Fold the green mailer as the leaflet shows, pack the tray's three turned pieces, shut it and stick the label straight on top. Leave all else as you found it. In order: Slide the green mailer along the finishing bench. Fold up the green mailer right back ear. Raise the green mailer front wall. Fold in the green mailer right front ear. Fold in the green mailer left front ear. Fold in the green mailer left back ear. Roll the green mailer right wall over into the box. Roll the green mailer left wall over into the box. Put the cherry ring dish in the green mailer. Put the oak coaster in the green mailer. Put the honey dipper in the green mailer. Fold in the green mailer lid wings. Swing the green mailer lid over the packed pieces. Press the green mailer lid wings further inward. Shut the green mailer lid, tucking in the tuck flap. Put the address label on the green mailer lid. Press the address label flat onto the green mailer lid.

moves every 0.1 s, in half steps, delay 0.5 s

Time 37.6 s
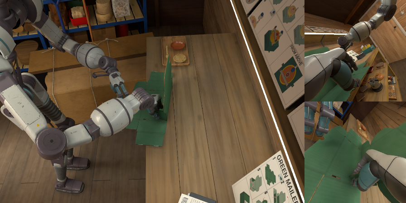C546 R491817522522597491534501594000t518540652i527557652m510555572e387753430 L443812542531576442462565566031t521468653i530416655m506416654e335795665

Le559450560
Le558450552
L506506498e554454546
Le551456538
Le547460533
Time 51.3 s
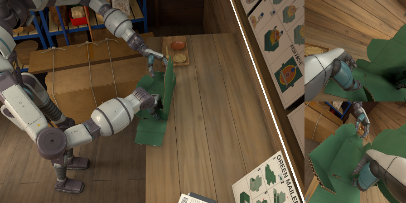C546 R491817522521597491534501594000t518540652i527557652m510555572e388753430 L493810593511558419401500487110t521508653i530374650m505381652e384735702

L506508498t501495503i500500501m500500501
L493522482496500500500t500491508i500504504m500505505
L475540466490500501500t500489509i500508507m500508508
L462554449486500501500t500496504i500511509m500510509
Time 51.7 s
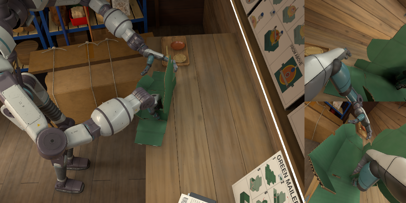C546 R491817522521597491534501594000t518540652i527557652m510555572e388753430 L493810593511558419401500487119t521543632i530341631m505341632e384735702

L464548443486500499500t500498502i500505505m500505505
L477534438i500504504m500504503e476570468
L497518434t500499501i500502502e501546466
L522506444t500498500e526520468
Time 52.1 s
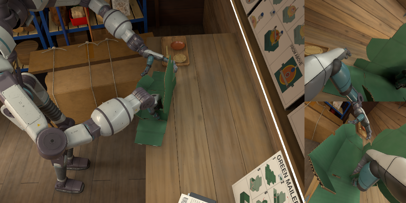C546 R491817522521597491534501594000t518540652i527557652m510555572e388753430 L491813590511555417401500487119t521535638i530345635m505345637e381741701

L539502463t500500499i500503502m500502501e538502473
L547498478500504502500t501493503i500507503m499505502e551478482
L544496477500512502500t501491505i500510505m500508504
L534498473500520502500t501504498i500497498m500499499
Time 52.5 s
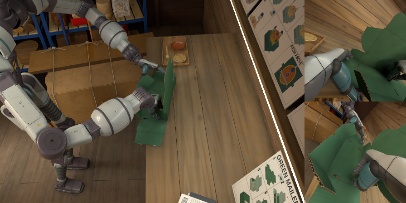C546 R491817522521597491534501594000t518540652i527557652m510555572e388753430 L485818578511550414401500487119t521533641i530352641m506351642e376754695

L524498466500530500500i501491496m500496498
L514500473500524502500t503506497i501489495
Lt503503499i502492496
L503504492502504502500
